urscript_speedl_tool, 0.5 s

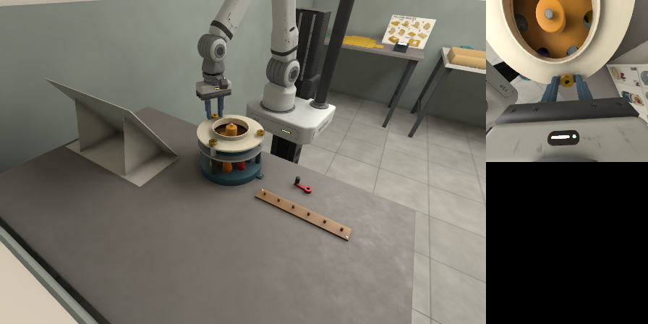R -85 412 773, 0 100 0, -85 0 -52, 34. Base. Camera 578, 3 63 77, 100 -5 0

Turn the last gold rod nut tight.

speedl(in_tool([0.000, 0.000, 0.000, 0.00, 0.00, -2.09]), a=5)
rq_move(176)
set_base([0.000, 0.000, 0.000])
